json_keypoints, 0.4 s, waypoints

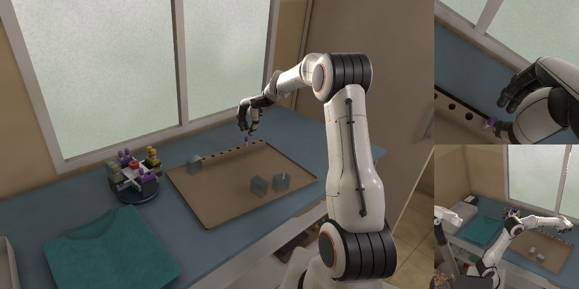R 542 -550 127, 6 -3 -100, 87 -49 7, 24, tips 22 44 177, 33 89 178, 9 90 178, -14 57 94, -30 56 85. Base. Camera 121 467 709, 42 -74 -52, -87 -50 1
{"arm": {"points": [535.2, -546.1, 246.5, 523.0, -539.0, 125.4, 561.3, -560.9, 128.3], "thumb": [21.6, 43.7, 176.9], "index": [33.5, 89.0, 178.0], "middle": [8.8, 89.5, 178.4], "ring": [-14.0, 57.0, 93.8], "little": [-30.2, 55.5, 84.7]}, "base": [0.0, 0.0, 0.000]}

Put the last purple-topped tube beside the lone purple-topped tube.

{"arm": {"points": [536.5, -545.7, 204.4, 524.2, -538.6, 83.2, 562.5, -560.5, 86.1], "thumb": [21.8, 43.7, 176.9], "index": [33.4, 89.0, 177.9], "middle": [8.8, 89.6, 178.4], "ring": [-14.0, 56.7, 93.8], "little": [-29.9, 55.5, 84.8]}, "base": [0.1, 0.0, 0.000]}
